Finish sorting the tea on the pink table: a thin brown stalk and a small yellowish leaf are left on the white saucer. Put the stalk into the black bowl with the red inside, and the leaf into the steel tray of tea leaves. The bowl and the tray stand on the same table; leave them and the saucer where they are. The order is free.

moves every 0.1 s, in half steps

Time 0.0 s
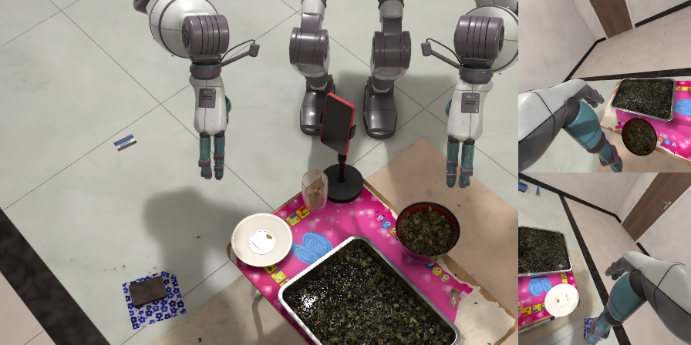C555 R454863520500600500489500401119t521486652i530630654m506630655e414862638 L577856505500600500511500599119t521514652i530370654m506370654e622874608

hold
Ri499500500m500498500
Ri497500500m500476498
Ri494500500m501446482
Ri493500499m502435454
Rm502454449
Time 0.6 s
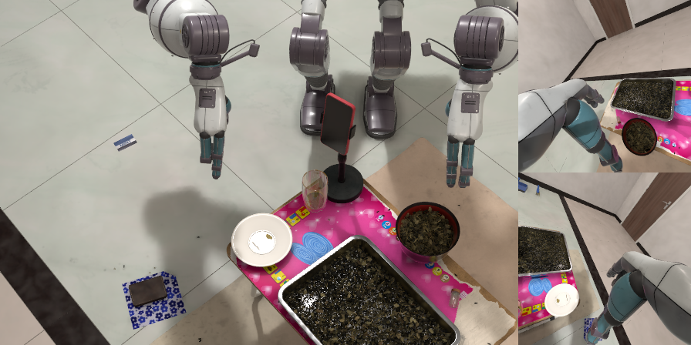C555 R454863520500600500489500401089t521486652i523627654m507564621e414862638 L577856505500600500511500599119t521514652i530370654m506370654e622874608

Rm502481465
hold
Rm500498492
Ri499499500m500500494
R501506499500494500500t500503501i499496501m500500496
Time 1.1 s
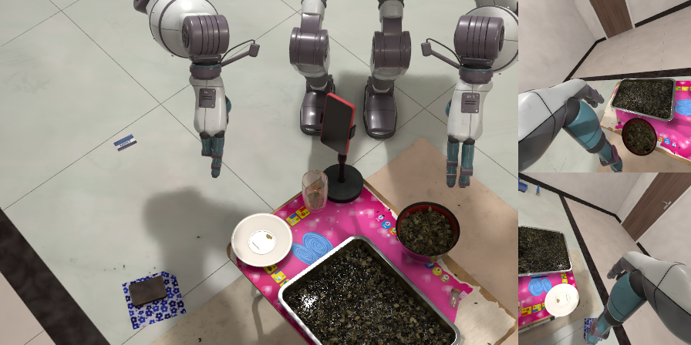C555 R454863520500600500490500401082t521486652i521623655m508554593e414862638 L577856505500600500511500599119t521514652i530370654m506370654e622874608

R504516496500484500500t500507501i500494500
R505526491501472499500t500510501i500493499
R508532488503464500500t500510500i500492499
R509536487501462499500t500510500i500492499
R509540487501460499500t500510500i500491500
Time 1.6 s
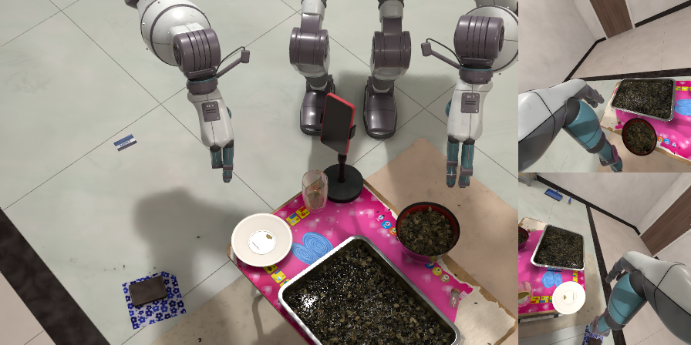C555 R456870517500600502518502402060t522501653i521610654m508554593e409859639 L577856505500600500511500599119t521514652i530370654m506370654e622874608

R509546487501460499500t500511500i500490495
R512548484501460499500t500510499i501490490
R513552482503460497500t500510493i502491485
R512554481501460499500t502511485i503491486
R515558481501460499500t502510482i502491491
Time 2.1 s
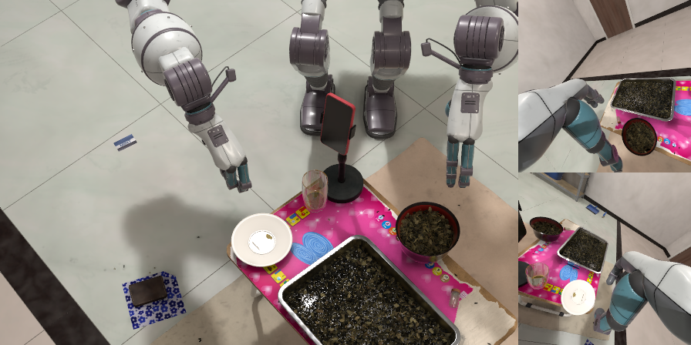C555 R459884513499600503552504415032t523520642i524592637m508554593e404855635 L577856505500600500511500599119t521514652i530370654m506370654e622874608

R515556481501460499500t502507487i502491496
R515556481503460497500t500507494i501490499
R515556481501460499500t500508498i501490500
R515556481501460499500t500509500i501490501e514504461
R515554481501460499500i500496500e519506458
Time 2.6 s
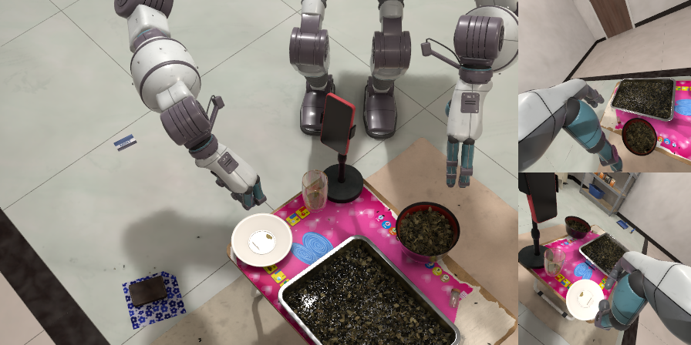C555 R463899508498600505579504439013t524532633i526577636m508554593e405854626 L577856505500600500511500599119t521514652i530370654m506370654e622874608

R515554481501460499500t500507500i500496500
R513554482503460500500t500508500i500498500
R515554484503460500500t500498499i500498499
R515552484503462500500t500503498i501492497m500500497
R513548485501462499500t500499500i500499500m500500501
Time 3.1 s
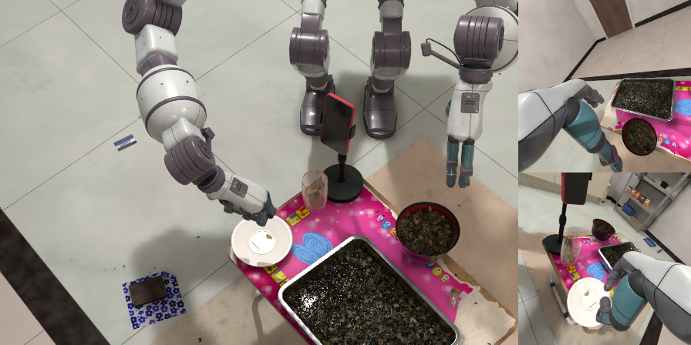C555 R467913504497600506596505471004t524538632i527571634m508554591e411854613 L577856505500600500511500599119t521514652i530370654m506370654e622874608

R512544484501460499500t500502501m500500501
R511542485503460500500t500503501
R511540488503460500500t500504499i500498499m500500499
R509536490501460501500t501508496i502493496m500499496
R509532490501460501500t500502500i500501500m500500501
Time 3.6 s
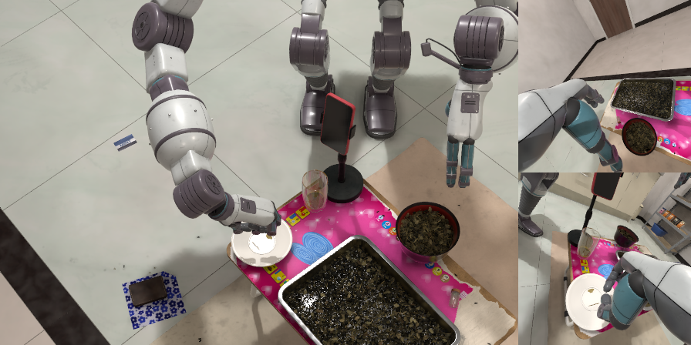C555 R470924501495600506600504508000t525544631i528569633m509554591e419853599 L577856505500600500511500599119t521514652i530370654m506370654e622874608

R509528490503462500500i499504502m500500502
R508528491503462500500
R508524491501460501500
R507520493503460503500t500499500
R507516493503464503500
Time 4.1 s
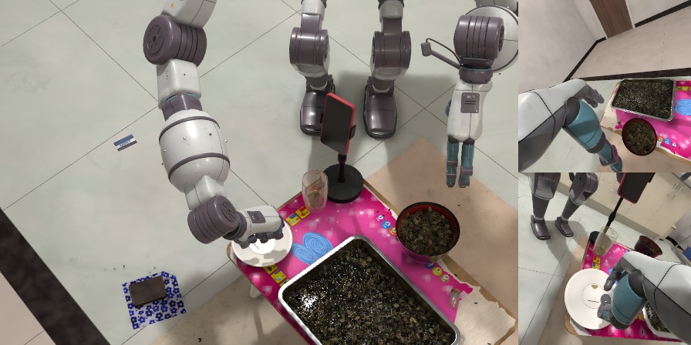C555 R472930499493600506590504543001t524543633i527574635m509554593e427850585 L577856505500600500511500599119t521514652i530370654m506370654e622874608

R503516494501470501500
R503510497503480500500
R501504499501490501500
hold
R500500500500500500500
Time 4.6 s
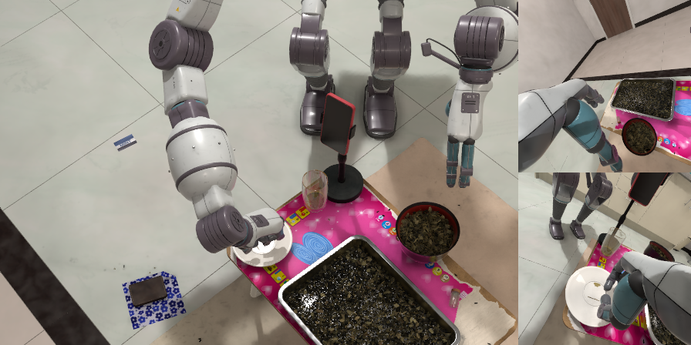C555 R472932498492600506584504554001t524543633i527574635m509554593e431849580 L577856505500600500511500599119t521514652i530370654m506370654e622874608

R500500500
hold
Re490492496
Re477478490
Re469466483
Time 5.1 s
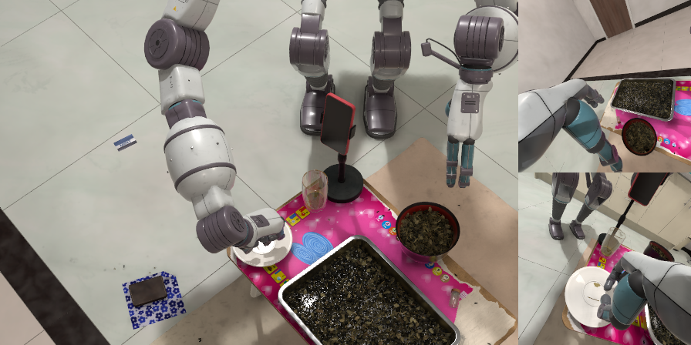C555 R472932498492600506584504554001t524543633i527574635m509554593e429847578 L577856505500600500511500599119t521514652i530370654m506370654e622875608

R499498499e469462483
Re472462480
Re474462481
Re476462481
Re478462480
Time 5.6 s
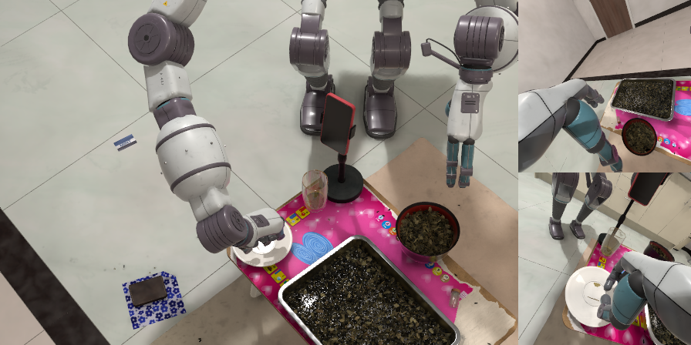C555 R472932498492600506584504554001t524542633i527574635m509554593e422837573 L577856505500600500511500599119t521514652i530370654m506370654e622874608

Re482460478
Re485460478
hold
R499500499
hold
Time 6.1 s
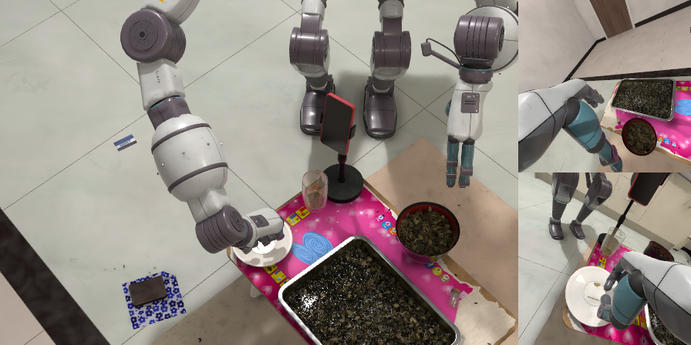C555 R472932498492600506584503554001t524542633i527574635m509554593e419830569 L577856505500600500511500599119t521514652i530370654m506370654e622874608

hold
hold
R497510506
R494522513e496504507
R494532516e499506507
R495532512
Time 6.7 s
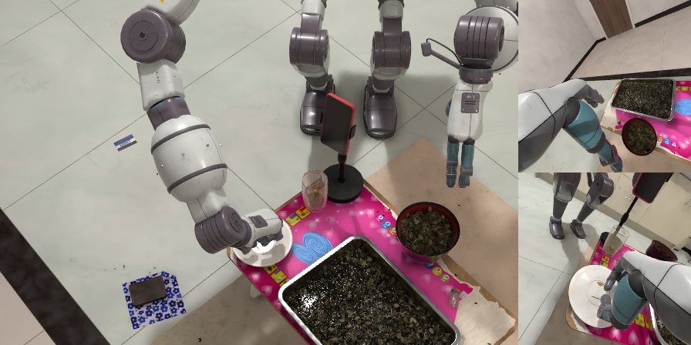C555 R471936500492600506584503554001t524542633i527574635m509554593e419831570 L577856505500600500511500599119t521514652i530370654m506370654e622874608

R499530507
R499524504
R499516501
R499512501
R500510500
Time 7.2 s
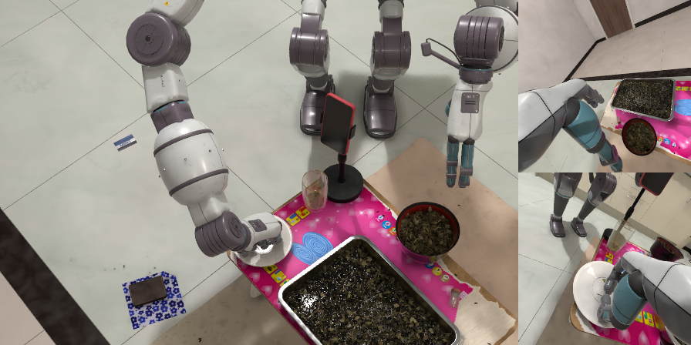C555 R471941501493600506584503554001t524542633i527574635m509554593e422833570 L577856505500600500511500599119t521514652i530370654m506370654e622874608

R501508501
R500508500
R500506500500500500500
hold
Rt499500501i500501501
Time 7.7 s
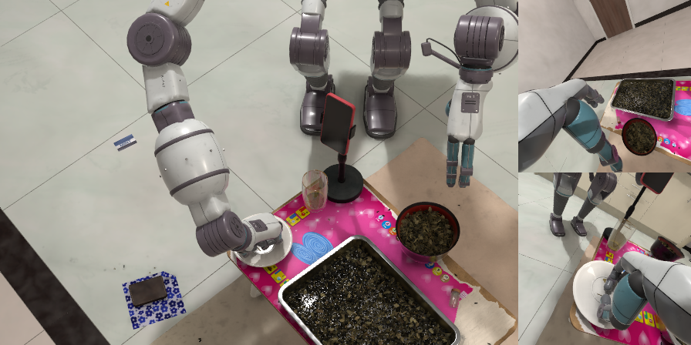C555 R471942501492600505584504553001t525542633i527573635m509554593e422834570 L577856505500600499511501599119t521514652i530370654m506370654e622874608

Rt499502501i500499501
Rt499505501i500496501
Rt500505500
Rt500505499i500495500
Rt500504500i500496501
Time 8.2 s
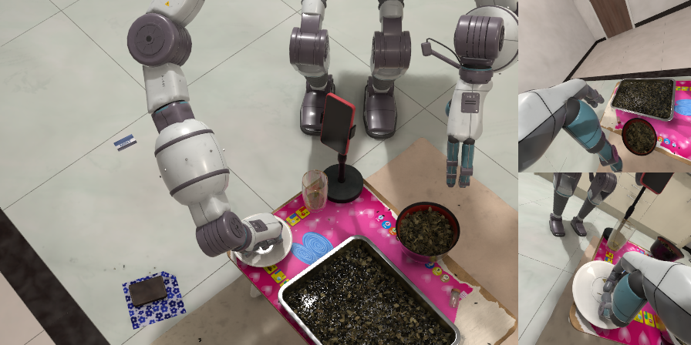C555 R471942501492600506584503553000t524547633i527570635m509554593e422834570 L577856505500600499511501599119t521514652i530370654m506370654e622874608

Ri500496501
Rt500499500i500500501
Rt501502499i501497499m500500498
Rt501504498i501497498m500499496
hold
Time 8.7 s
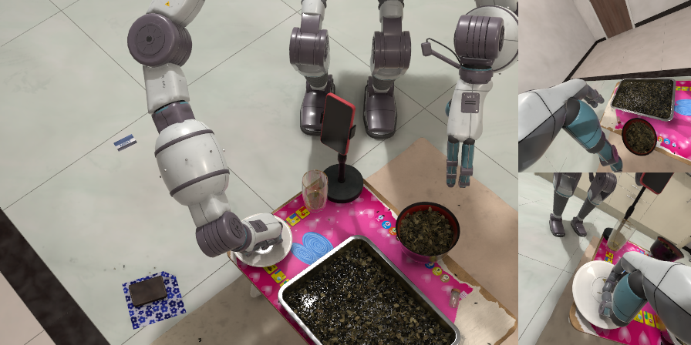C555 R471942501493600506584503553000t524549633i528566635m509554592e422834570 L577856505500600499511501599119t521514652i530370654m506370654e622874608

Rm500500496
Rm500500496
Rm500500496
Rm500500496
Rm500500496
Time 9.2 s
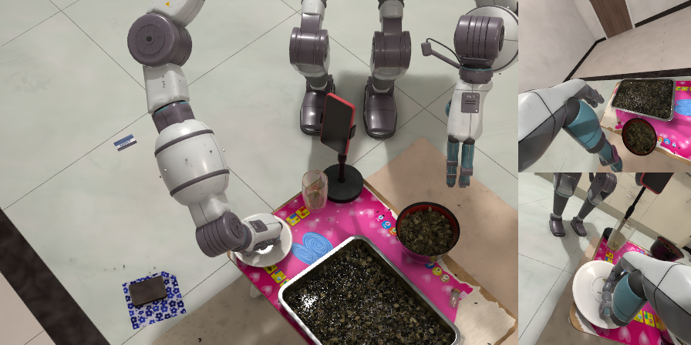C555 R471942501493600506584503553000t524549633i528566635m509553585e422834570 L577856505500600499511501599119t521514652i530370654m506370654e622874608

Rm500501497
hold
Rm500502498
hold
R499500501
R499492501
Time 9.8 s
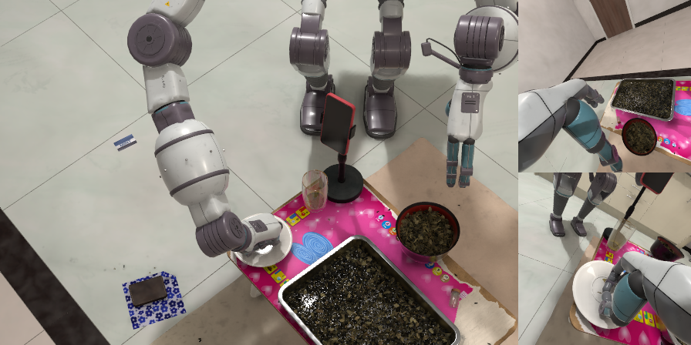C555 R471942501492600506584503553000t524549633i528566635m509556581e422834570 L577856505500600500511501599119t521514652i530370654m506370654e622874608

R500486500
R501480499
R500478497
R501474496
R505472491
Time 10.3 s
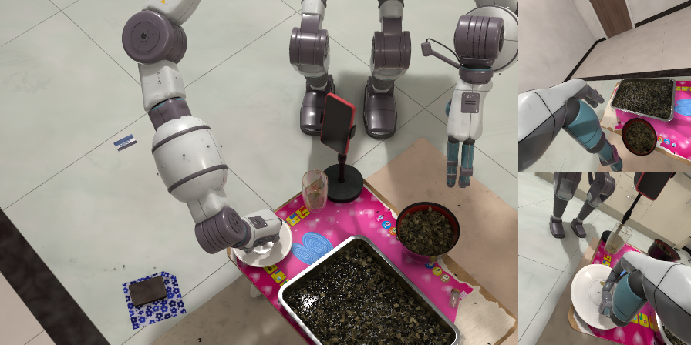C555 R471937501492600506584504554000t524550633i528566635m509556580e419832570 L577856505500600500511500599119t521514652i530370654m506370654e622874608

R508472488
R507480490
hold
hold
hold
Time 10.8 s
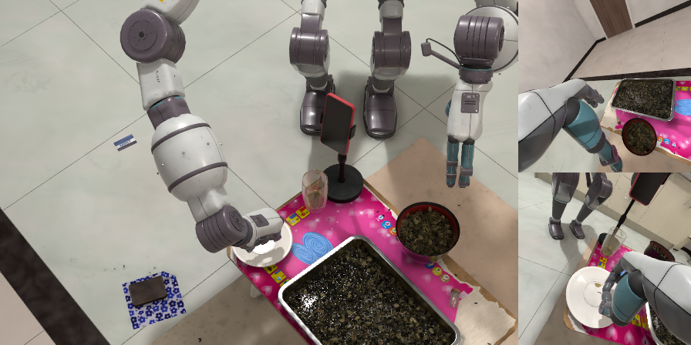C555 R472933499492600506584503553000t524550633i528566635m509556580e419830570 L577856505500600500511500599119t521514652i530370654m506370654e622874608

R511488499500502500500e493490499
R523474499500506500500e487486499
R534458498500508500500
R543450501501510499500
R555438499500510497500
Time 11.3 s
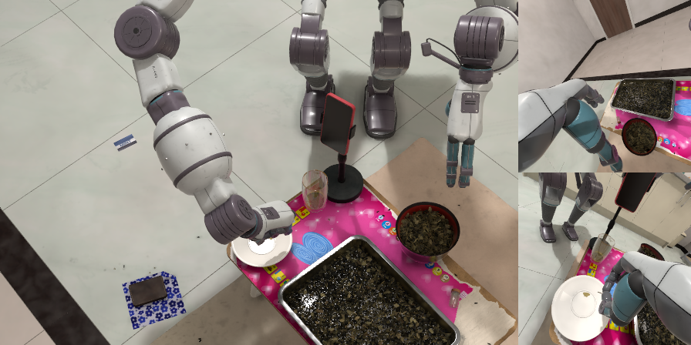C555 R480923499493600506588503548000t524550633i528566635m509556580e416828569 L577856505500600500511500599119t521514652i530370654m506370654e622875608

R568432500500510497500
R585440499501510499500e506488487
R598456500501510499500e523494478
R607478498501510499500e539506476
R609494499501510499500e546516477
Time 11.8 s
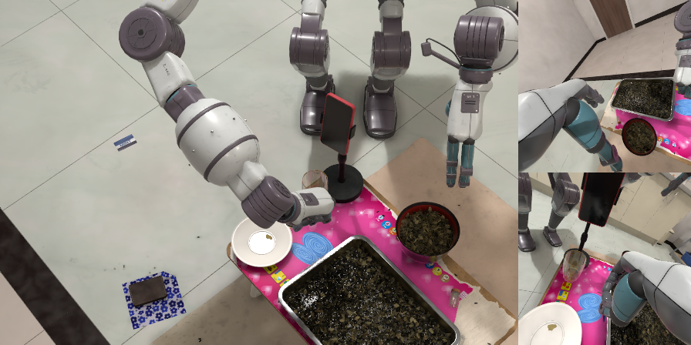C555 R504912499494600507592503540000t524550633i528566635m509556580e420826566 L577856505500600500511500599119t521514652i530370654m506370654e622874608

R612502499500510497500e551518476
R612500499500510497500e554516476
R612500499499510499500e558516477
R612500499499510499500e561516477
R612500499499510499500e564514477
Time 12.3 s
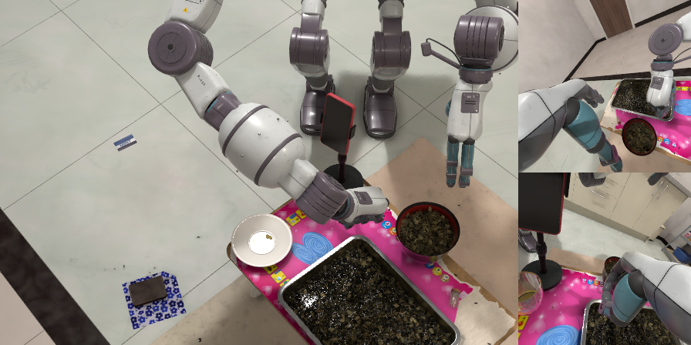C555 R533912499495600508595502532000t524550633i528566635m509556580e435830559 L577856505500600500511500599119t521514652i530370654m506370654e622874608

R612500499499510499500e566514479
R612500499500510497500e567512480
R607500498500510497500
R599502498499510499500
R589508500499510499500
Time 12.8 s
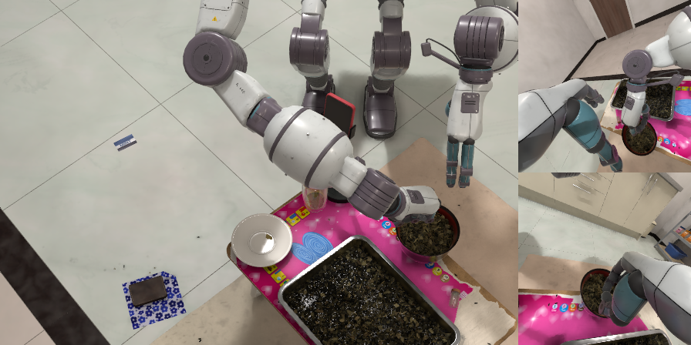C555 R561912499497600509597501523000t524550633i528566635m509556580e454833554 L577856505500600500511500599119t521514652i530370654m506370654e622874608

R569524501499510499500
R548538501499510499500e541516502
R527546500499510499500e523516507
R511544499499510499500
R501538501499508499500
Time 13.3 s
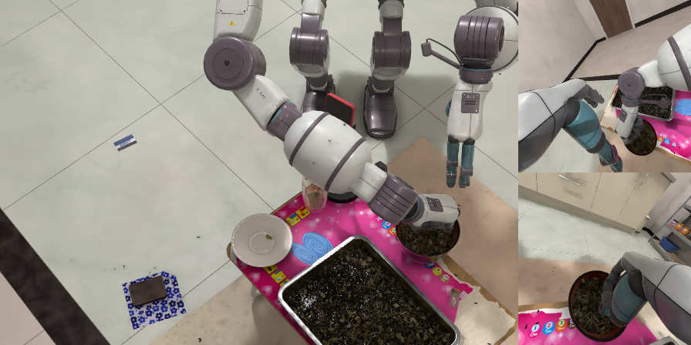C555 R571922499498600509599501514000t524550633i528566635m509556580e464837555 L577856505500600500511500599119t521514652i530370654m506370654e622874608

R500526500499506499500
R499512499499504499500
R499504499
hold
hold
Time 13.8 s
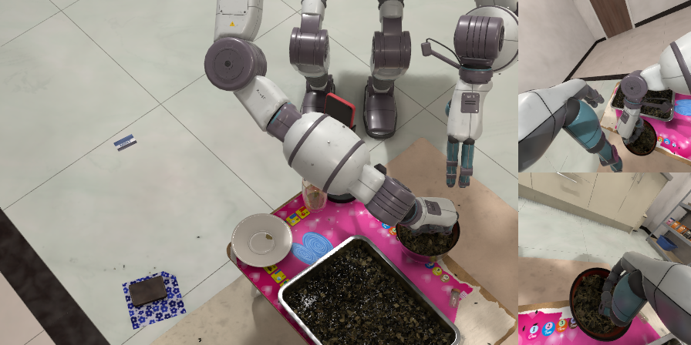C555 R571925499499600509599500512000t524550633i528566635m509556580e464839556 L577856505500600500511501599119t521514652i530370654m506370654e622874608

hold
Rt500501499i500499500m500499505
Rt500499500i500501500m500499508
Rt500496500i499504500m500499509
Rt500494500i499506500m500500507
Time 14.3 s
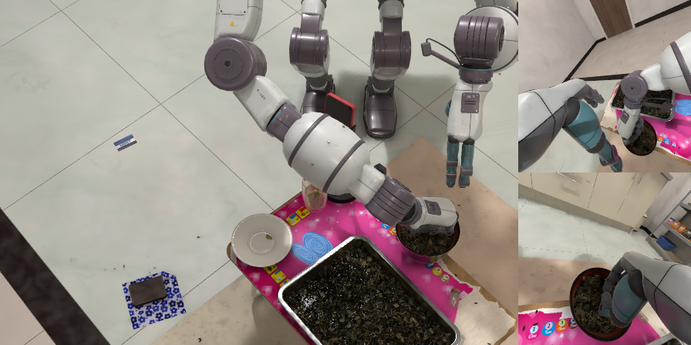C555 R571925499499600509599500512000t524547633i528569635m509554589e464839556 L577856505500600500511500599119t521514652i530370654m506370654e622874608

hold
Rm500500502
Rm500500501
Ri500501500
hold
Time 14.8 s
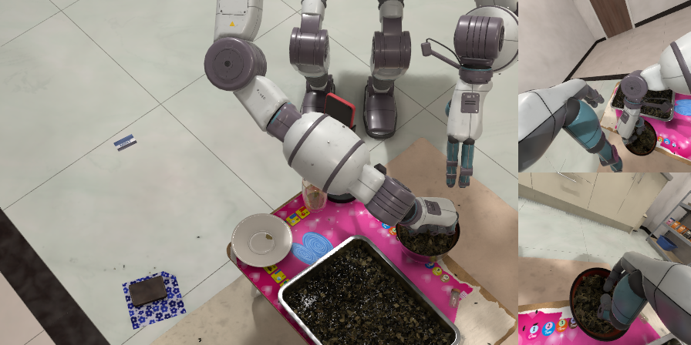C555 R571925499499600509599500512000t524543633i527573635m509554593e464839556 L577856505500600500511500599119t521514652i530370654m506370654e622874608

hold
hold
hold
R500492500
R500478500499496499500
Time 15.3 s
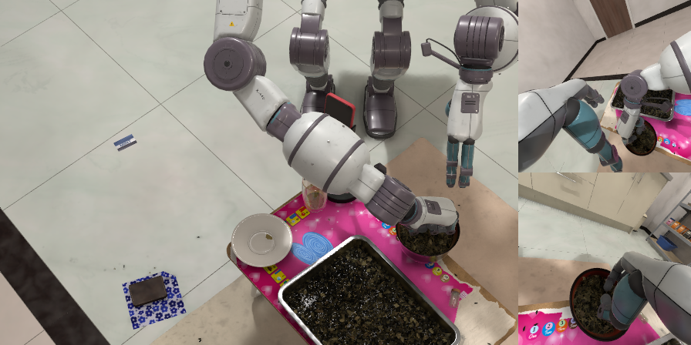C555 R571923499499600509599500512000t524543633i527573635m509554593e464839556 L577856505500600500511500599119t521514652i530370654m506370654e622874608

R492462500499492499500
R477450501499490499500
R452454502499488499500e449478497
R425472505499488499500e432482506
R403490506500488497500e424490518
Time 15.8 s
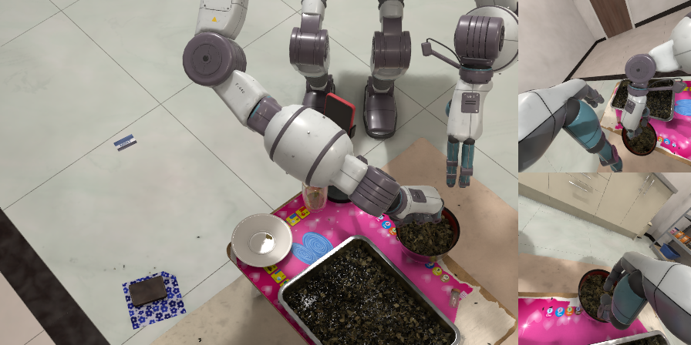C555 R562914499500600506598499521000t524543633i527573635m509554593e453835555 L577856505500600499511501599119t521514652i530370654m506370654e622874608

R393502508500488497500e422496526
R387506508500488497500e423496528
R387508508499488499500e426494530
R387506508499488499500e431490532
R387506508499488499500e435490530
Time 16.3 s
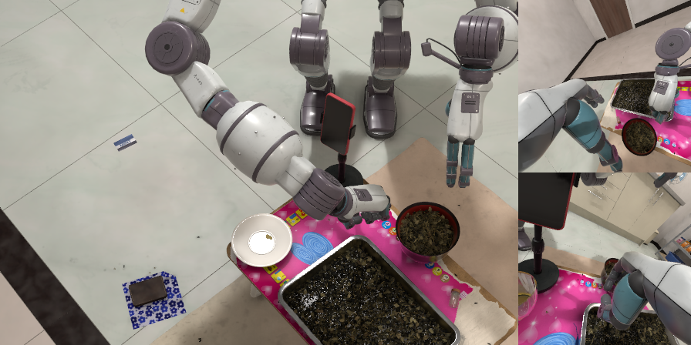C555 R530915501502600504595497532000t524543633i527573635m509554593e433833563 L577856505500600499511501599119t521514652i530370654m506370654e622874608

R386506507500488497500e438488530
R386506507500488497500e442488528
R388508507500488500500e446486529
R390510508500488500500e450488528
R396518508499488499500e460490526
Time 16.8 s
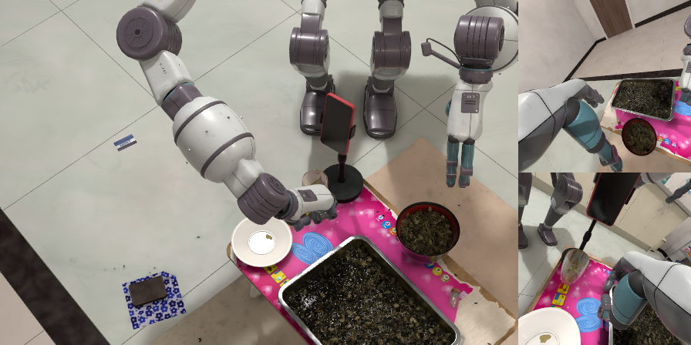C555 R501917503504600502590496543000t524543633i527573635m509554593e417830571 L577856505500600500511501599119t521514652i530370654m506370654e622874608

R405532506499488499500e471496523
R422542505499488499500
R438548506499488499500
R451546504497488500500
R461542505497488500500
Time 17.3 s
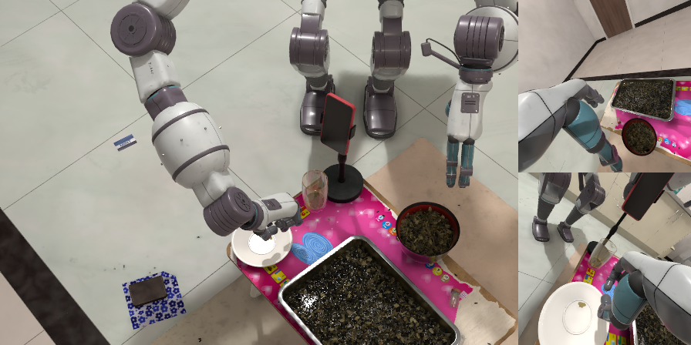C555 R483928504506600501585495552000t524543633i527573635m509554593e413832576 L577856505500600500511500599119t521514652i530370654m506370654e622874608

R469536501497488500500
R476528503500490500500
R483518501500494500500
hold
R497500500499498501500
